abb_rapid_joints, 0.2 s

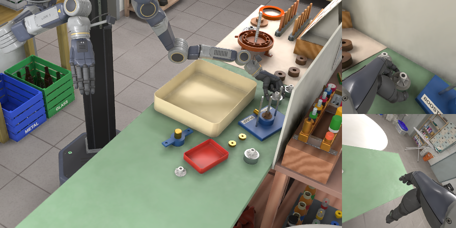R joints 17 99 -61 77 60 -100 52, 573 -55 394, 0 0 -100, 100 0 0, 96, tips 15 -12 123, 21 106 124, 4 106 125, -13 107 122, -28 104 102. L joints 94 36 -24 50 56 -35 13, 304 786 25, 77 5 -64, 8 -100 1, 39, tips 14 -10 125, 14 -83 125, 6 -45 63, -10 -43 56, -22 -42 51. Torso joints 593. Base. Camera 1816 -83 1268, -75 19 -64, 21 98 5
T_ROB_R: MoveAbsJ [17.0,99.5,-61.1,77.2,60.5,-99.7,51.8], vmax, fine, tool0;
T_ROB_R: g_MoveTo 96.0;
T_ROB_R: Set_thumb [15.0,-12.0,123.1];
T_ROB_R: Set_index [21.1,105.6,124.2];
T_ROB_R: Set_middle [4.0,106.3,125.3];
T_ROB_R: Set_ring [-12.5,106.7,121.6];
T_ROB_R: Set_little [-28.1,104.4,102.2];
T_ROB_L: MoveAbsJ [93.5,36.0,-23.8,50.2,55.8,-35.3,12.9], vmax, fine, tool0;
T_ROB_L: g_MoveTo 39.3;
T_ROB_L: Set_thumb [14.5,-9.6,124.5];
T_ROB_L: Set_index [14.5,-82.7,125.4];
T_ROB_L: Set_middle [6.4,-45.1,62.7];
T_ROB_L: Set_ring [-10.0,-43.1,55.7];
T_ROB_L: Set_little [-21.8,-41.5,51.2];
Set_torso [593.2];
Set_base [0.0,0.0,0.0];

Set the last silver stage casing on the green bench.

T_ROB_R: MoveAbsJ [17.0,99.5,-61.1,77.3,60.5,-99.8,51.9], vmax, fine, tool0;
T_ROB_R: Set_thumb [14.9,-12.0,123.1];
T_ROB_L: MoveAbsJ [94.3,35.8,-23.6,51.4,55.3,-36.4,13.2], vmax, fine, tool0;
T_ROB_L: g_MoveTo 44.0;
T_ROB_L: Set_thumb [14.5,-6.6,124.5];
T_ROB_L: Set_index [14.4,-86.8,125.3];
T_ROB_L: Set_middle [6.4,-44.1,69.7];
T_ROB_L: Set_ring [-10.0,-40.1,58.7];
T_ROB_L: Set_little [-21.8,-40.5,55.2];
Set_base [0.2,0.1,0.0];
